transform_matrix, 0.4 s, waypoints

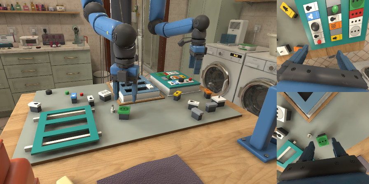R 569 -27 94, -1 0 -100, 32 95 0, 58. L 330 350 124, 0 0 -100, -98 17 0, 94. Base. Camera 1164 -70 386, -90 14 -41, 14 99 2
right matrix: -0.949 0.316 -0.008 0.569 0.316 0.949 0.003 -0.027 0.009 0.000 -1.000 0.094; gripper: 0.058
left matrix: -0.173 -0.985 -0.003 0.330 -0.985 0.173 0.002 0.350 -0.002 0.004 -1.000 0.124; gripper: 0.094
base: 0.000 0.000 0.000

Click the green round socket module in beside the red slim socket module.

right matrix: -0.979 0.202 0.002 0.580 0.202 0.979 0.004 -0.035 -0.002 0.004 -1.000 0.079
left matrix: -0.173 -0.985 -0.004 0.330 -0.985 0.173 0.002 0.350 -0.002 0.004 -1.000 0.123
